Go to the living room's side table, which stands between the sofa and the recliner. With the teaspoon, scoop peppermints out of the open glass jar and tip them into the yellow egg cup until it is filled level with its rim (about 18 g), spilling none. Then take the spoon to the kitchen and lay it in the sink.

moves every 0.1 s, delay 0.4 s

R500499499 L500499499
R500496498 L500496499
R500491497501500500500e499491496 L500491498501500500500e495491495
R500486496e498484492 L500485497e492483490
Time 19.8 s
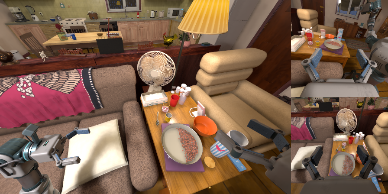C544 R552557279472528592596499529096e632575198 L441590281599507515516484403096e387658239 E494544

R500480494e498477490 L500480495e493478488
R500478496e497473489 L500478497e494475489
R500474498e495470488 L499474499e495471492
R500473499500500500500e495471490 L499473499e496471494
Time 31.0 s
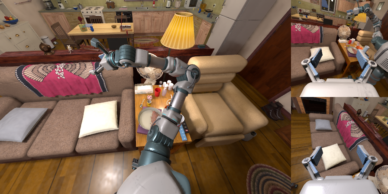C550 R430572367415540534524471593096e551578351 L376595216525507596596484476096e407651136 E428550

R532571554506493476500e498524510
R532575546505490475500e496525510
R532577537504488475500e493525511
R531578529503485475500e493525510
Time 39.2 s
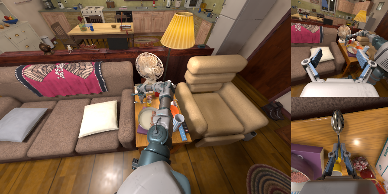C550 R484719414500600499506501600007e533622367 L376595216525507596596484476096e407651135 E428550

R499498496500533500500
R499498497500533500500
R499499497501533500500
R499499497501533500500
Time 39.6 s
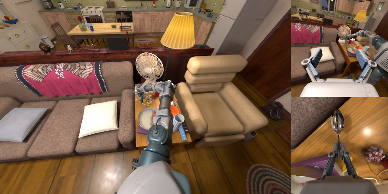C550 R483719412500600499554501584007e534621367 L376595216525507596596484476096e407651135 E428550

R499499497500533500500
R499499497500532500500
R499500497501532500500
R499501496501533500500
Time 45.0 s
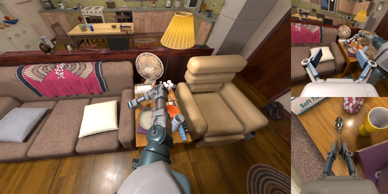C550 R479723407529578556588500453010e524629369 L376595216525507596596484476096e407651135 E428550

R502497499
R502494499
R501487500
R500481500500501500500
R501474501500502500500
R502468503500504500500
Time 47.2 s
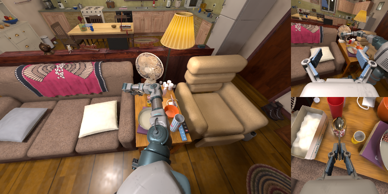C550 R484697424562574525538499407007e513628369 L377595216525507597596484476096e408651135 E428550

hold
R501497500500501502500
R501494502500503505500
R501490504499505510500
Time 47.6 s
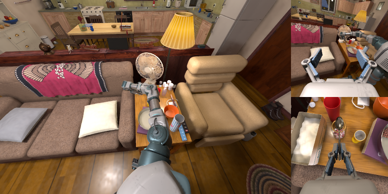C550 R484697426565573518528499404007e508630369 L377595216525507596596484476096e408651135 E428550

R501487504499506513500
R502485505499507515500
R502484506499508516500
R504484507499508516500
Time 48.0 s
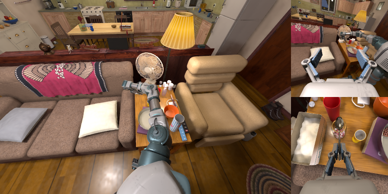C550 R484696427563575517526500403007e508629369 L377595216525507596596484476096e408651135 E428550

R504484507499508516500
R506484506499508517500
R507485506499508517500
R508486506499508516500
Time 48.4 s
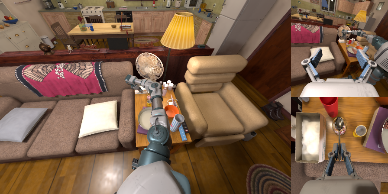C550 R485691430547588510515503401007e515625369 L377595216525507596596484476096e408651135 E428550

R509486505499507516500
R510486503499505517500
R511486501500504518500
R512487499501502518500
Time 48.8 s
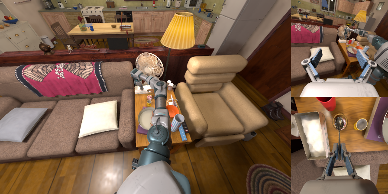C550 R487685433524597504502503400007e523621369 L376595216525507596596484476096e408651135 E428550

R512487498502501518500
R513488497502500518500
R514490497501500518500e527496489
R514491498501500519500
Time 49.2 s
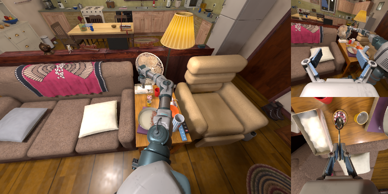C550 R490680435499600501493501400007e534617367 L376595216525507596596484476096e407651135 E428550

R514492498501500519500
R515495497502500517500
R514500497502500515500
R511509498501500512500
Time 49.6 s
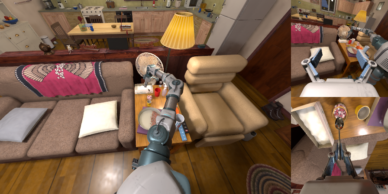C550 R496675435473596504492502400007e548613362 L376595216525507596596484476096e407651135 E428550

R508517498500500510500
R506522498500500508500
R505522499501500506500
R503517498501500505500
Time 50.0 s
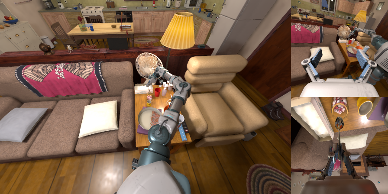C550 R501674434449586506491502400007e557614357 L376595216525507596596484476096e407651135 E428550

R503510498501500503500
R502503498
R501499499500500500500
hold
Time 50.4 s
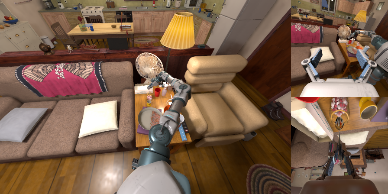C550 R504684434438579507491502400007e558618356 L376595216525507596596484476096e407651135 E428550

hold
R501501499500500501500
R501505498500500502500e499508501
R501509498500500503500
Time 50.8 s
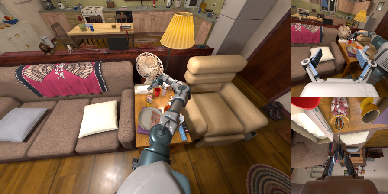C550 R505687434436577507491502400007e558620356 L376595216525507596596484476096e407651135 E428550

R502512498500500503500
R501512499
R500511499501500501500
R499510498
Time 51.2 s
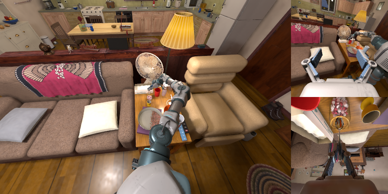C550 R505689434435576507491502400007e558621357 L376595216525507596596484476096e407651135 E428550

R500509498500500498500
R500506499
R500504499500500497500
R499503499
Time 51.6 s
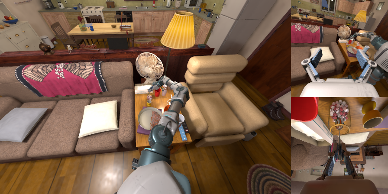C550 R505694434433574507491502400007e557624357 L376595216525507596596484476096e407651135 E428550

R499501498500500499500
R500499498500500499500
hold
R500498499
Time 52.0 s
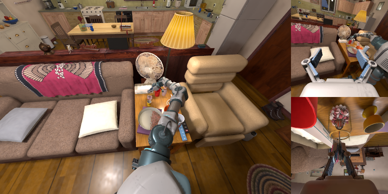C550 R505698434435576507491502400007e555624358 L376595216525507596596484476096e407651135 E428550

hold
hold
hold
hold
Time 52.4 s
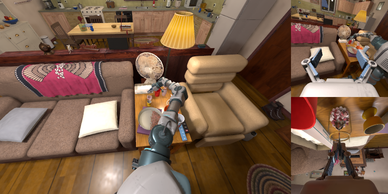C550 R505699434436577507491502400007e554624359 L376595216525507596596484476096e407651135 E428550

hold
hold
hold
hold
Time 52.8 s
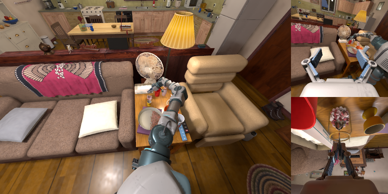C550 R505699434436577507491502400007e554624359 L376595216525507596596484476096e407651135 E428550

R501498499500500500508
hold
hold
R500498498
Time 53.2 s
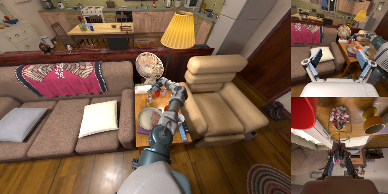C550 R505699434436577507491502400007e554624359 L376595216525507596596484476096e407651135 E428550

R499497498
R498495499500500498500
R495493499499500495500
R492491499499500493500
